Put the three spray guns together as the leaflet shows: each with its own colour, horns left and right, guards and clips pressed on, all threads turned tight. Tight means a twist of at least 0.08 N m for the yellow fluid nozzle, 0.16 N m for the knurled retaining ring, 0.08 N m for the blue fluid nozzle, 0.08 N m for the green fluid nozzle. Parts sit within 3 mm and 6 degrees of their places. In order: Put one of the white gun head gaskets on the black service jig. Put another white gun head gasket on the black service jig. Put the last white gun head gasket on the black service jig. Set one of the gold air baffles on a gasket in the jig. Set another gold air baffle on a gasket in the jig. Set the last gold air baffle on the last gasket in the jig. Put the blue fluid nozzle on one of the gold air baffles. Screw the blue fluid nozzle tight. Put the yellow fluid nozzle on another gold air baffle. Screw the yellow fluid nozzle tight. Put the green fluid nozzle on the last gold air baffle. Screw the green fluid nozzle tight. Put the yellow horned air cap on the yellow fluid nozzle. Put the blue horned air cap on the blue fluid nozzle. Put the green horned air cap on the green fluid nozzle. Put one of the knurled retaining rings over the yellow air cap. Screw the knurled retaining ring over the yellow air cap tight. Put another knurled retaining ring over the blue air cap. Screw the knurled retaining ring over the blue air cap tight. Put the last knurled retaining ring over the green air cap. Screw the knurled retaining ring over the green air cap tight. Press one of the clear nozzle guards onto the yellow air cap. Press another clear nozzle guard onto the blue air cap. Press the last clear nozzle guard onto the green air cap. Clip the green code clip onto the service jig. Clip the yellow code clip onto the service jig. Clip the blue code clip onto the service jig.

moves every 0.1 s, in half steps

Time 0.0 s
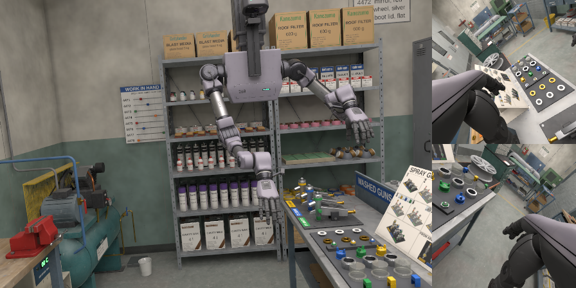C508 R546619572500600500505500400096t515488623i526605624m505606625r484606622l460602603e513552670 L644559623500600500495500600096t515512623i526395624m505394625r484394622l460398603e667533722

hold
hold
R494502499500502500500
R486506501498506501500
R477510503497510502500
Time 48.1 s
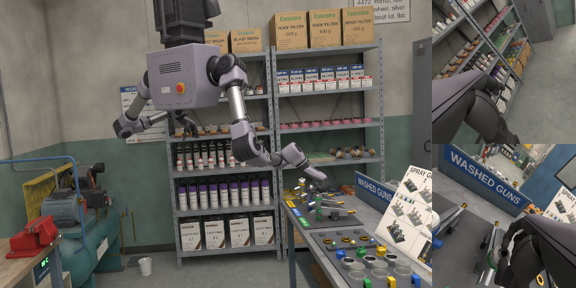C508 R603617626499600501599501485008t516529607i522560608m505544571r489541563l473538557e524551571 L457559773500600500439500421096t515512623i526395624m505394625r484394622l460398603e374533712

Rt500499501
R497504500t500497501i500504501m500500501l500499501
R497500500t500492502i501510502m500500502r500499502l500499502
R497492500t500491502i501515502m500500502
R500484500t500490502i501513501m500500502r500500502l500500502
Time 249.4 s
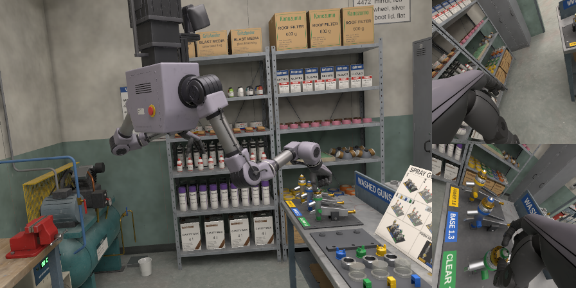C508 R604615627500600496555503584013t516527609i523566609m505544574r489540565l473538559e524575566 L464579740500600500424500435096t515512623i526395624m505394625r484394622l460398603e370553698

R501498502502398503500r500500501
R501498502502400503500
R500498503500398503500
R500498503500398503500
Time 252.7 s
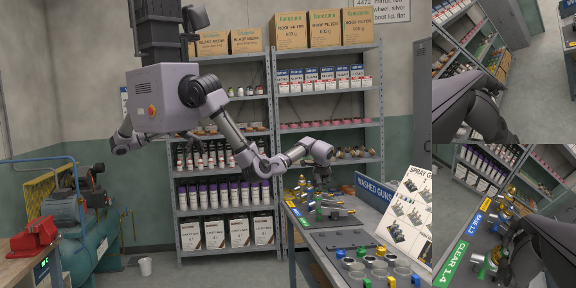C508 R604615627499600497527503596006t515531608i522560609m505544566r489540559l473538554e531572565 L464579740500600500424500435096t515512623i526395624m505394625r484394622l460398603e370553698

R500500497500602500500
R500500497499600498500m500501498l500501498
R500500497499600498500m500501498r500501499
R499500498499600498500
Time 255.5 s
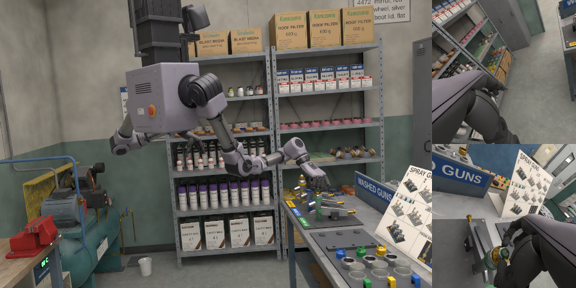C508 R603614626497600501575503434014t515526608i523566610m505545563r488543555l472540551e516573598 L464579740500600500424500435096t515512623i526395624m505394625r484394622l460398603e370553698

R503500498502398499500t500501500m500499505r500499505l500499504
R504500499500400500500m500498507r500497506l501498506
R504500502500398500500m500499507r500498507l501498506
R504500502503400500500m500500506r500499505
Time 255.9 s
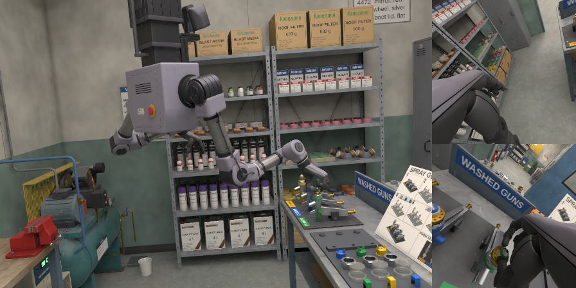C508 R604614626497600498600503504013t515526608i523566610m505543570r489540561l473538557e512578584 L464579740500600500424500435096t515512623i526395624m505394625r484394622l460398603e370553698

R504500502503398500500r500500504l500500502
R503500500503398500500m500500503l500500501
R502500503501398502500l500500501
R501502504501398502500m500500501r500500501
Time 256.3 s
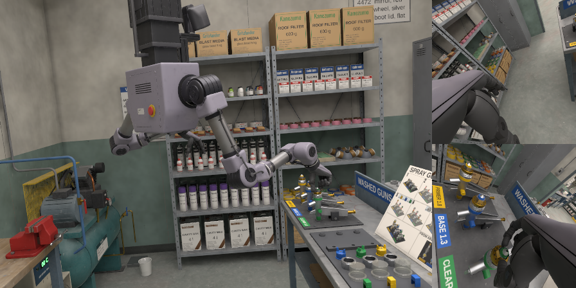C508 R604615626499600497569503572013t515527608i523566610m505543574r489540565l473538559e520577568 L464579740500600500424500435096t515512623i526395624m505394625r484394622l460398603e370553698

R501500504502398503500
R500498503502400503500
R501498502501400502500
R500500503501398502500
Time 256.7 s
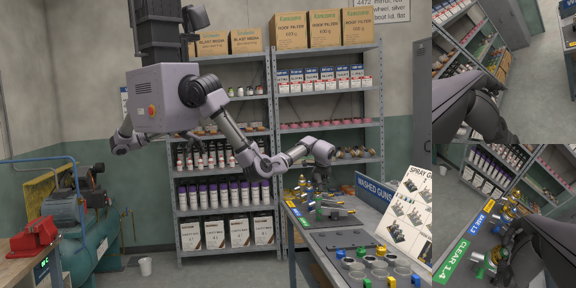C508 R604615627502600497500503600013t515527608i523566610m505543574r489540566l473538559e535569566 L464579740500600500424500435096t515512623i526395624m505394625r484394622l460398603e370553698

R500498503501400504500
R498498501500396503500
R497498502500396503500
R495498504500406503500
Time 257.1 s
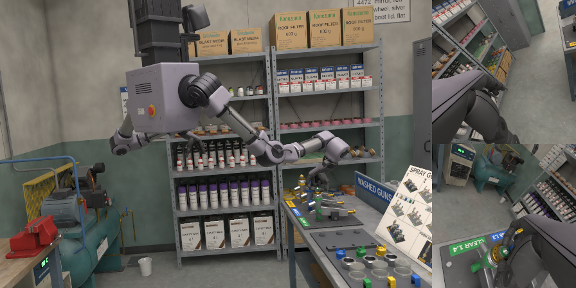C508 R604615627503600499431503573013t515527608i523566610m505543574r489540566l473538559e549558583 L464579740500600500424500435096t515512623i526395624m505394625r484394622l460398603e371554698

R495498504500440503500
R496498501497478502500
R498500497
hold
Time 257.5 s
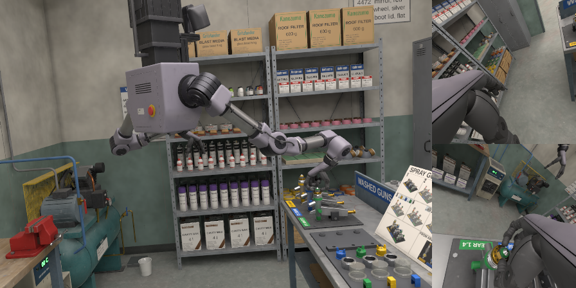C508 R604615628502600499414502552013t515527608i523566610m505543574r489540566l473538559e552552591 L464579740500600500424500435096t515512623i526395624m505394625r484394622l460398603e371554698

hold
R500500500500502500500t500501500i500498500
R500502500500504500500t500505500i499495500
R500502500500504500500
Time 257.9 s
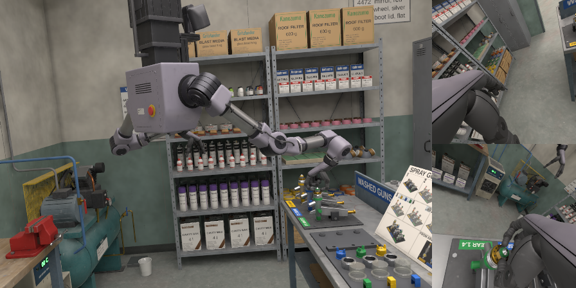C508 R604615628502600499415502553011t515528608i522564610m505543574r489540566l473538559e552553591 L464579740500600500424500435096t515512623i526395624m505394625r484394622l460398603e370554698

R500500500500504500500i499495500
R500500500500504500500t501499499i500498499
R500500500500510500500t501505497i499493496m500500498r500500498l500500498
R503500500500548500500t502511495i499488493m500500497r500500497
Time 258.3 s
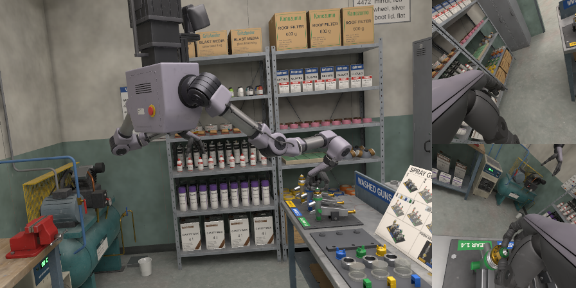C508 R604615628502600499418502557008t515530608i522561610m505543574r489540566l473538559e551554590 L464579740500600500424500435096t515512623i526395624m505394625r484394622l460398603e370554698

R506500498500588500500t502514494i499487492m500500497l500500497
R503500495500606500500t502514494i499486492m500500497r500500497
R503500495500612500500m500500497r500500497l500500498
R501500494502610499500m500500497l500500498
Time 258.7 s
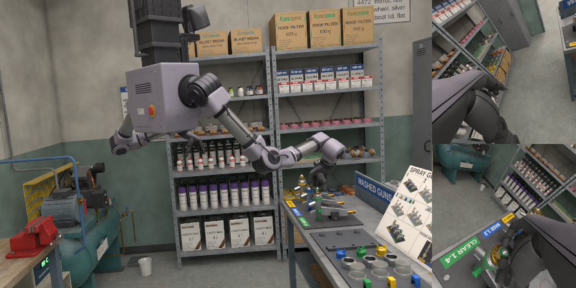C508 R604615628500600497477503597006t515531608i522561609m505543570r489540562l473538556e541566571 L464579740500600500424500435096t515512623i526395624m505394625r484394622l460398603e370553698

R501500494502610499500m500500497r500500497l500500498
R499500496502610499500
R499500496500612500500i499485492m500500497r500501497l500501498
R498500497500612500500
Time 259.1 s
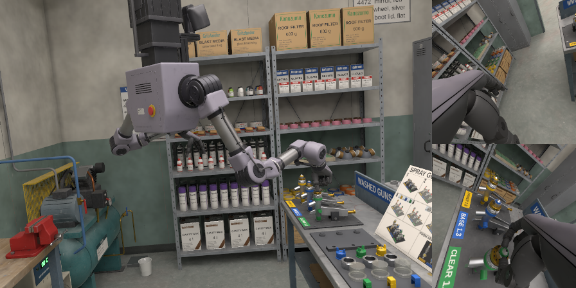C508 R604615626498600498556503583006t515531608i522561610m505543567r489540558l473538554e524575566 L464579740500600500424500435096t515512623i526395624m505394625r484394622l460398603e371554698

R498500497499610498500m500500497r500501498l500501498
R496500498499608498500
R496500498497612500500
R496500501497610500500m500501499r500501499l500501499
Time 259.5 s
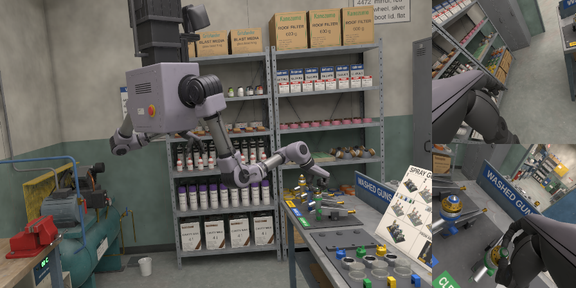C508 R604615626497600500599503515006t515531608i522561610m505543564r488541557l473539552e512579580 L464579740500600500424500435096t515512623i526395624m505394625r484394622l460398603e371554698

R496500501497610500500
R497500502500606500500
R497500502498594501500
R497498502497558500500
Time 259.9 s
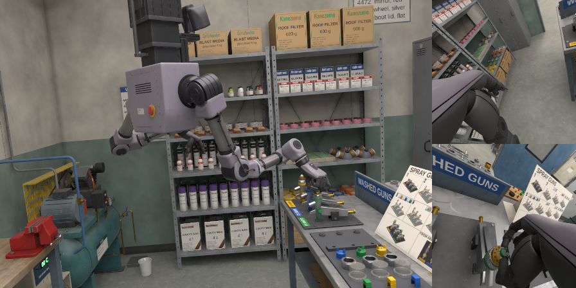C508 R603615626498600502581503441007t514530608i522561610m505544563r488542556l472540551e515574596 L464579740500600500424500435096t515512623i526395624m505394625r484394622l460398603e371554698

R500498503497522500500
hold
hold
R500500503500514500500t503514494i499486492m500501499r500501500l500501500
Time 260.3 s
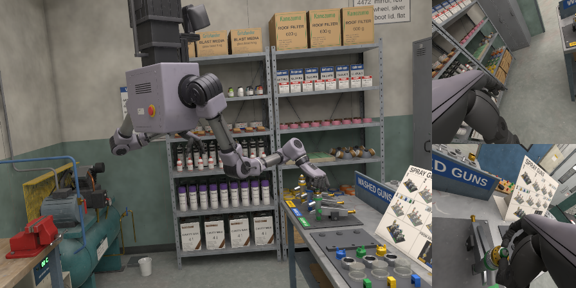C508 R603615626498600501575502434007t514531608i522561610m505544563r488542556l472540551e516573598 L464579740500600500424500435096t515512623i526395624m505394625r484394622l460398603e370554698

R500500503500530500500t503512495i499487493
R500500503501538502500t503511496i499489494
R500500503501540502500t503512495i499487492
R500500503500540500500t504514494i499486491
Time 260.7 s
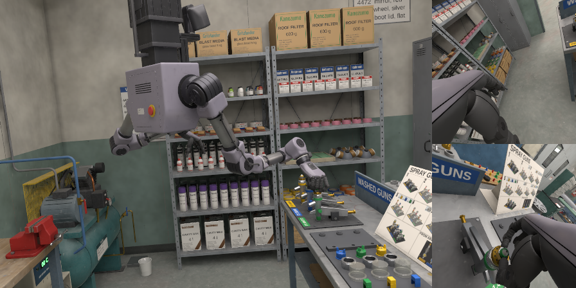C508 R603615626498600502555502417007t514531608i522561610m505545562r488543556l472541551e520570602 L464579740500600500424500435096t515512623i526395624m505394625r484394622l460398603e370554698

R500500503500540500500
R500500503500542500500
R500500503500542500500
R500500503500542500500
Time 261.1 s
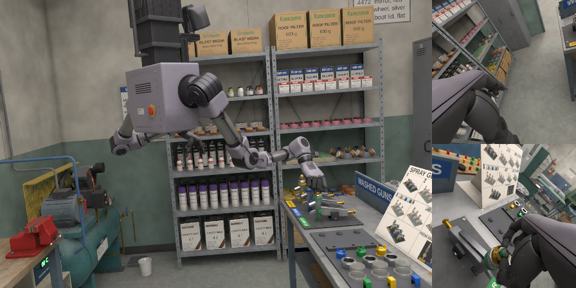C508 R602615626500600502528502404007t513531608i522561610m505545562r488543556l472541551e526565607 L464579740500600500424500435096t515512623i526395624m505394625r484394622l460398603e370554698

R500500503501538502500
R498500501500528503500
R500500500500496500500
hold
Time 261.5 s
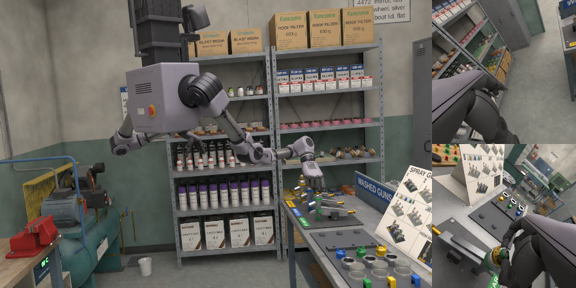C508 R602615626500600502513502401007t511531608i522561610m505545562r488543556l472541551e529563609 L464579740500600500424500435096t515512623i526395624m505394625r484394622l460398603e370554698

hold
R501500502
Rt508514494i499485491
Rt506512495i499488493
R501500502500498500500t503505499i500495498
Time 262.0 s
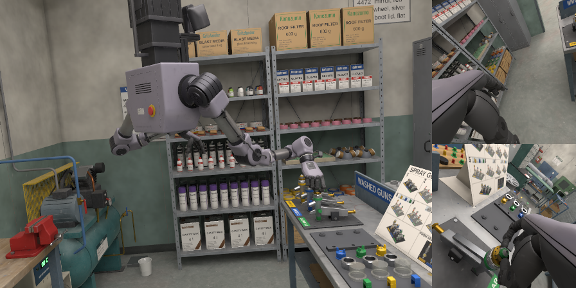C508 R602615626500600502516502401007t512531608i522561610m505545562r488543556l472541551e529563608 L464579740500600500424500435096t515512623i526395624m505394625r484394622l460398603e370554698

R500498503t500499500i500501500
R500498503500496500500
R500498503500492500500t500498500i500501500
R500500500500462500500
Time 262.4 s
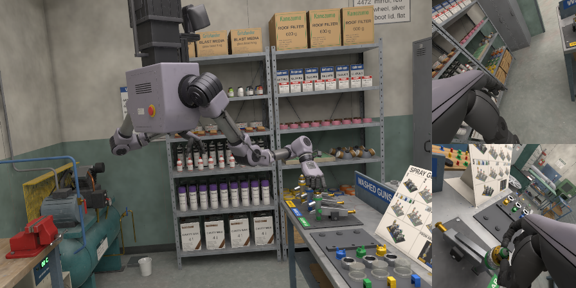C508 R603614627500600503523503403010t512530608i522563611m505545562r488543556l472541551e528564608 L464579740500600500424500435096t515512623i526395624m505394625r484394622l460398603e371554698

R502500499500426500500t500497500i500502499
R500502497500408500500i501503499
R500500497500404500500
R503500498500404500500t502499500m500499505r500498504l500498503
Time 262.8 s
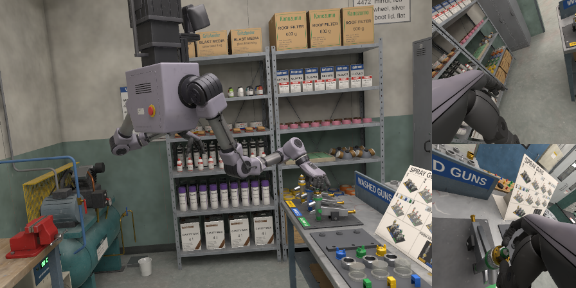C508 R603614626497600501579503439013t512527608i523566610m505545562r488543556l472541551e517573599 L464579740500600500424500435096t515512623i526395624m505394625r484394622l460398603e370553698

R503500498502404499500t503500500m500499506r500497506l501497505
R504500499502402499500t503500500m500500506r500497507l501498506
R503500500502404499500m500500506r500499506l500499505
R503500500502404499500m500500505r500500504
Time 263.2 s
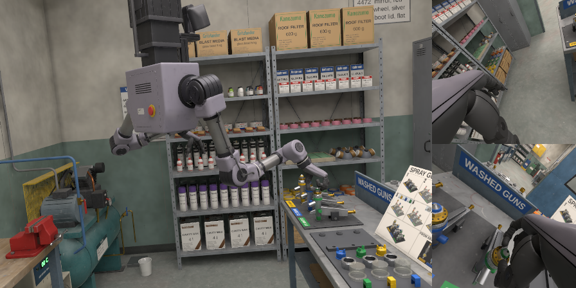C508 R603615626497600499600503507013t515527608i523566610m505544571r489540564l473538558e511578585 L464579740500600500424500435096t515512623i526395624m505394625r484394622l460398603e370553698

R503500500502402499500m500499505l500500502
R504500502503404500500r500500501
R504498502501410502500
R501498502501440502500
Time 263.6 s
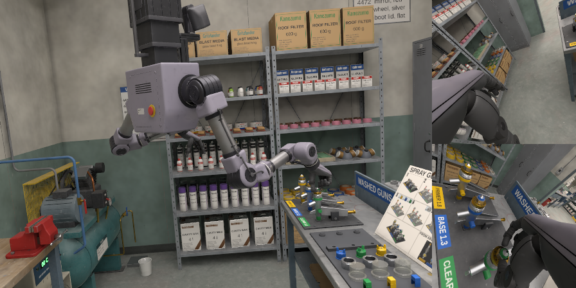C508 R604614626499600497573503569013t515527608i523566610m505544574r489540566l473538559e519577570 L464579740500600500424500435096t515512623i526395624m505394625r484394622l460398603e370553698

hold
R498502501501496502500
hold
R502500499
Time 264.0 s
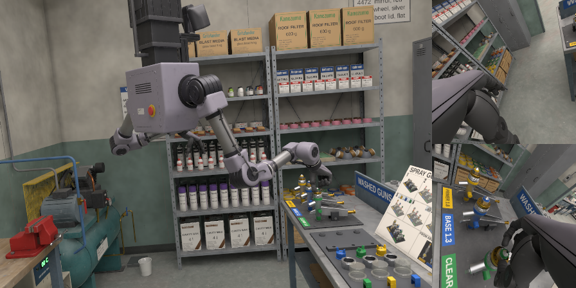C508 R604614627498600498569503572013t515527608i523566610m505544574r489540566l473538559e521577568 L464579740500600500424500435096t515512623i526395624m505394625r484394622l460398603e370553698

hold
hold
R500500500500502500500t501503500i500497500
R500502497500504500500t501505500i500495500
R500502497500504500500
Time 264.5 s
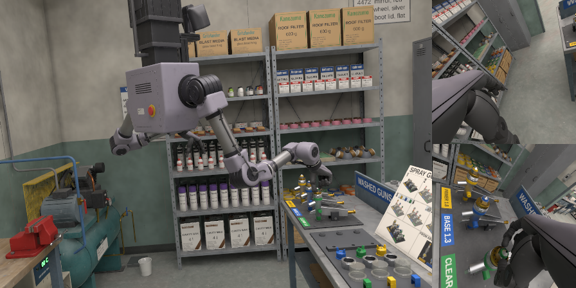C508 R604615626498600498571503571010t515529608i522563610m505544574r489540566l473538559e520577568 L464579740500600500424500435096t515512623i526395624m505394625r484394622l460398603e370554698

R500500500500504500500t500498500i500495500
R500500500500504500500t500501499i500497498
R500500500500506500500t501507497i500492496m500500497r500500498l500500498
R499502498500522500500t502513495i499489494r500500497
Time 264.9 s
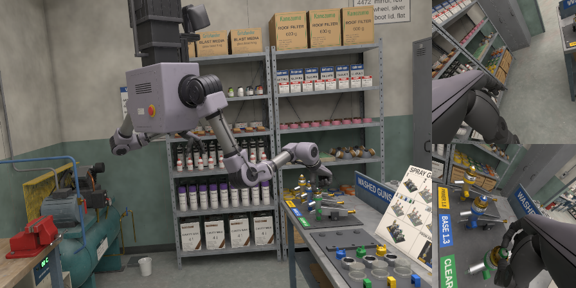C508 R604615626498600498573503568008t515529608i522561610m505544574r489540565l473538559e520577568 L464579740500600500424500435096t515512623i526395624m505394625r484394622l460398603e370554698

R499500498500540500500t501507497i499493496m500500497l500500497
R499500498500548500500t502509497i499491496m500500497r500500497
R499500498500548500500t504511497i499490495m500500497r500500497l500500498
R499500498500548500500t505512496i499488494m500500497l500500498
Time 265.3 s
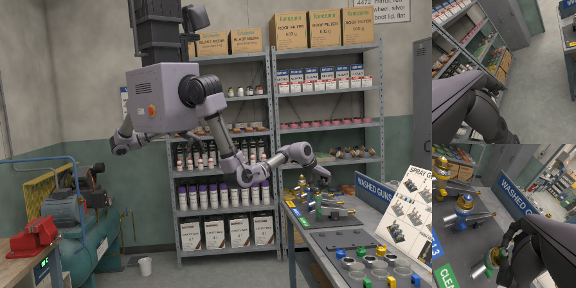C508 R604614626497600499591503541007t513530608i522561610m505544569r489540561l473538556e515578574 L464579740500600500424500435096t515512623i526395624m505394625r484394622l460398603e371554698

R497502500500548500500t505513495i499487493m500500497r500500497l500500498
R497502502500550500500t506514493i499486492m500500497l500501498
R497502502500548500500m500500497r500501497l500501498
R497500502498550501500m500500497l500501498
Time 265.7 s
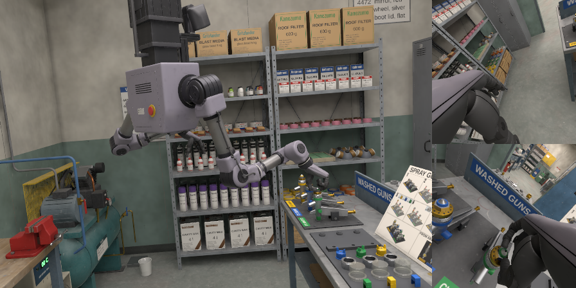C508 R604614626498600501600502506005t512531608i522560609m505544566r489540558l473539553e512579582 L464579740500600500424500435096t515512623i526395624m505394625r484394622l460398603e371554698

R497502502497550500500l500501498
R497502502499548498500m500501498r500501499
R500500500500496500500
hold
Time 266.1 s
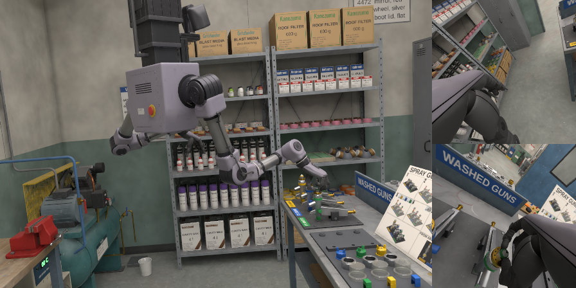C508 R604614626498600501599502485006t511531608i522560610m505545563r488542556l472539551e511578587 L464579740500600500424500435096t515512623i526395624m505394625r484394622l460398603e371554698

Rt509514494r500501499l500501499
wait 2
R500500500t507512495i499488493
Rt503505498i500495497
R500498500t500499500i500501500
hold
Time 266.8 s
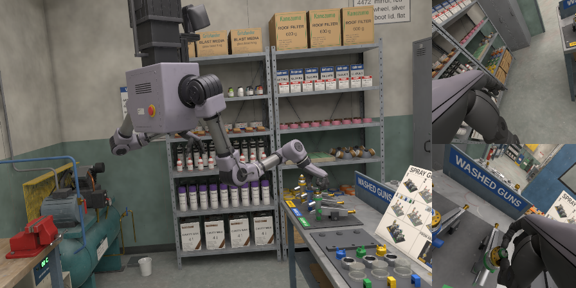C508 R604614626498600501599502490007t512531608i522561610m505545563r488543555l472540550e511578586 L464579740500600500424500435096t515512623i526395624m505394625r484394622l460398603e370554698

R500492500i500501500
R500486500498500501500t500499500i500501500
R500476500t500497500i500502500
R500466500t502494500i501507500m500499505r500498505l500498504
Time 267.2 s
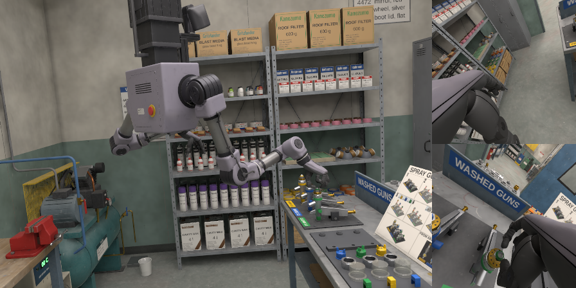C508 R604610626497600500599503490010t512529608i522563610m505545563r488543556l472540551e512578586 L464579740500600500424500435096t515512623i526395624m505394625r484394622l460398603e370554698

R500460500t503493501i501508500m500498507r500499505l500499504
R500460500m500499509r500499505l500499505
R500474500m500500506r500499506l500499505
Rm500501504
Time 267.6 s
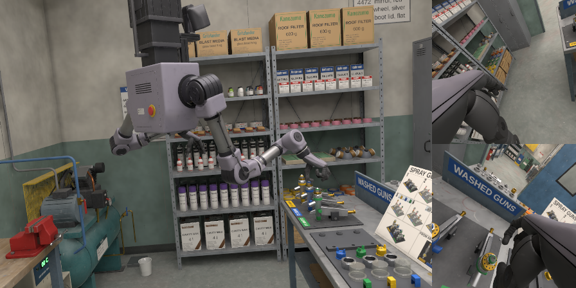C508 R604603626497600500599503490019t515523609i523570610m505543572r489540563l473538557e513577587 L464579740500600500424500435096t515512623i526395624m505394625r484394622l460398603e370553698

Rt501500500r500499504l500499503
hold
Rm500500501
hold
R501500502
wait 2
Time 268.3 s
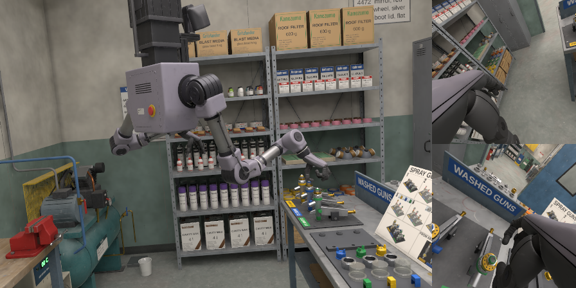C508 R604603626497600500599503490019t516523609i523570610m505544574r489540566l473538559e514577588 L464579740500600500424500435096t515512623i526395624m505394625r484394622l460398603e370554698

hold
Rt500499501i500501502m500500501
Rt500495508i501508510m500501512
Rt499482515i502521516m500513534
Rt500473514i502528512m500544547
Rt500472506i502523504m500558537
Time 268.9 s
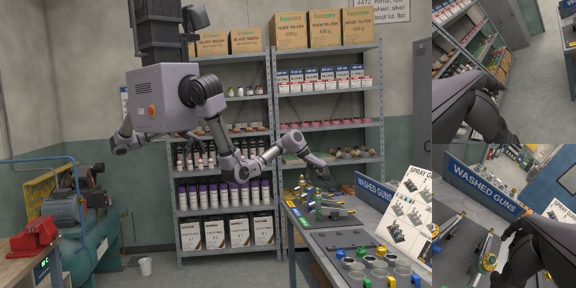C508 R604603626497600500599503490053t515506624i525592626m505557610r489540566l473538559e514577588 L464579740500600500424500435096t515512623i526395624m505394625r484394622l460398603e370554698

Rm500547516
Rt500492498i501506499m500525502
Rt500497499m500509499
hold
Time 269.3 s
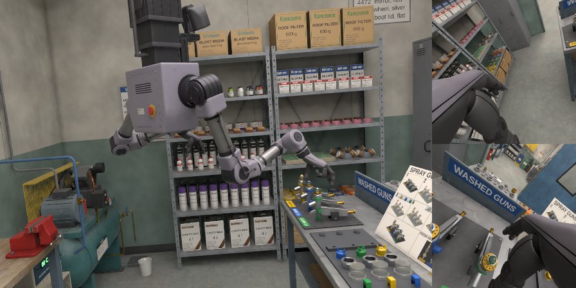C508 R604603626497600500599503490096t515489623i526604625m505605626r489540566l473538559e514577588 L464579740500600500424500435096t515512623i526395624m505394625r484394622l460398603e370554698

R501498494t500506501i500498500m500499499
R505498473500502497500t500509502i500495501m500494500
R509502447501504494500t500512501i499493500m500491500
R518514422501506494500t500511500i499493499m500489500
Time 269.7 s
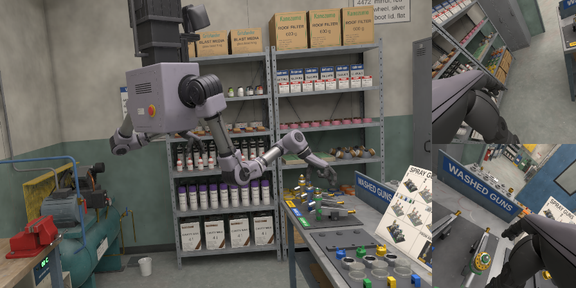C508 R605603620499600500599501488087t515497625i525597627m505600625r489540566l473538559e514578582 L464579740500600500424500435096t515512623i526395624m505394625r484394622l460398603e370553698

R525524406500508497500t500510499m500489500
R532532398500508500500t500509500i500495499m500489500
R532534398500508500500t500507500i499493500m500489500
R532536398500508500500t500507500i499490500m500489500
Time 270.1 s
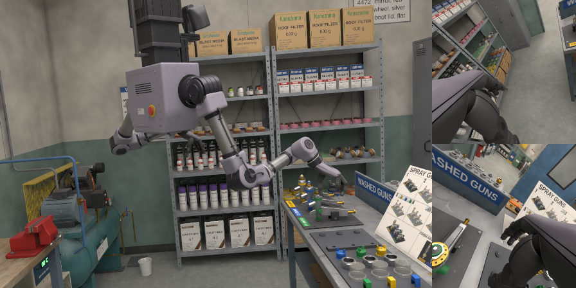C508 R611610599500600500598500483064t515509624i524589625m505586625r489540566l473538559e518577560 L464579740500600500424500435096t515512623i526395624m505394625r484394622l460398603e370553698

R535536399500508500500i499489500m500495500
R535534402500506500500t500504500i500496500m500495500
R533532400500506500500t500503500i500496500
R532530398500508500500t500504500
